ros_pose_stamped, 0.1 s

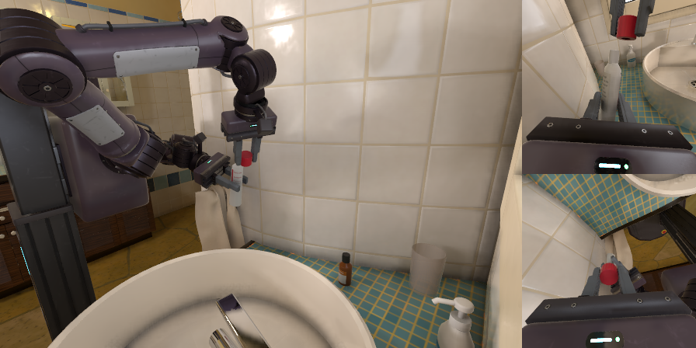R 241 -422 325, 25 42 -87, -91 40 -6, 30. L 280 -350 237, 24 -91 -34, -94 -13 -32, 29. Camera -176 -854 451, 71 65 -27, 67 -74 -4
right_pose: {position: {x: 0.2406, y: -0.4217, z: 0.3253}, orientation: {x: -0.535, y: 0.807, z: 0.109, w: 0.225}}
right_gripper: {position: 0.0301}
left_pose: {position: {x: 0.2803, y: -0.3499, z: 0.2371}, orientation: {x: 0.553, y: -0.602, z: 0.509, w: 0.269}}
left_gripper: {position: 0.0291}

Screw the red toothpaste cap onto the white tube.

right_pose: {position: {x: 0.2464, y: -0.4044, z: 0.3300}, orientation: {x: -0.539, y: 0.804, z: 0.111, w: 0.226}}
right_gripper: {position: 0.0234}
left_pose: {position: {x: 0.2804, y: -0.3498, z: 0.2371}, orientation: {x: 0.553, y: -0.602, z: 0.509, w: 0.269}}
left_gripper: {position: 0.0000}
